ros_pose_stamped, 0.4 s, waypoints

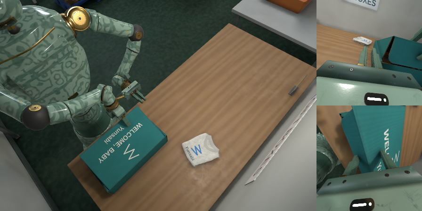R 416 103 163, 37 0 -93, 93 -1 37, 64. L 376 265 131, 100 0 -1, 0 -100 1, 13. Base. Camera 914 -32 1128, -39 29 -87, 71 70 -9
right_pose: {position: {x: 0.4157, y: 0.1029, z: 0.1632}, orientation: {x: 0.697, y: 0.692, z: 0.133, w: 0.132}}
right_gripper: {position: 0.0640}
left_pose: {position: {x: 0.3763, y: 0.2651, z: 0.1312}, orientation: {x: 0.710, y: 0.004, z: 0.704, w: 0.006}}
left_gripper: {position: 0.0128}
base: {forward: 0.0000, left: 0.0000, turn_left: 0.000}

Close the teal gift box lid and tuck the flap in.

right_pose: {position: {x: 0.4132, y: 0.1032, z: 0.1525}, orientation: {x: 0.694, y: 0.688, z: 0.147, w: 0.152}}
right_gripper: {position: 0.0635}
left_pose: {position: {x: 0.3767, y: 0.2649, z: 0.1310}, orientation: {x: 0.710, y: 0.004, z: 0.704, w: 0.007}}
